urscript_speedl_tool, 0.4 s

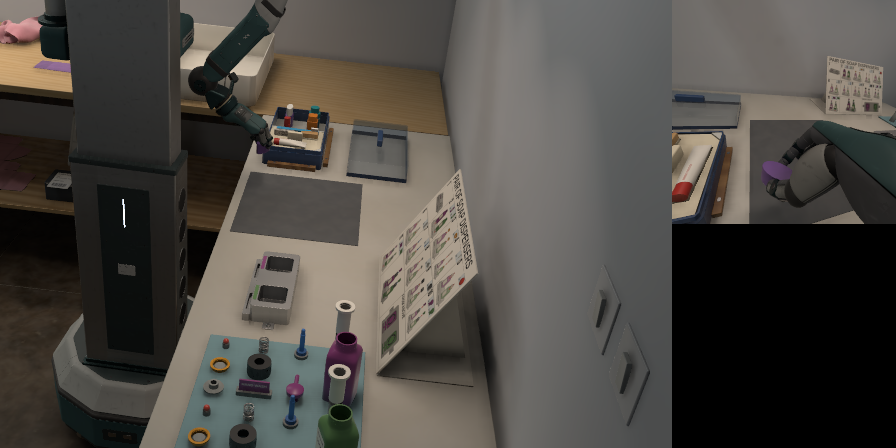R -113 914 1946, 30 87 40, 79 1 -61, 8, tips 15 30 124, 16 63 125, 7 44 65. Base. Camera 1026, 5 51 86, 100 -10 0

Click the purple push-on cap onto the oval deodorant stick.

speedl(in_tool([0.012, 0.000, -0.020, 0.00, 0.00, 0.00]), a=5)
rq_move(255)
set_thumb([0.000, 0.000, 0.000])
set_index([0.000, 0.000, 0.000])
set_middle([0.000, 0.001, -0.004])
set_base([0.000, 0.000, 0.000])
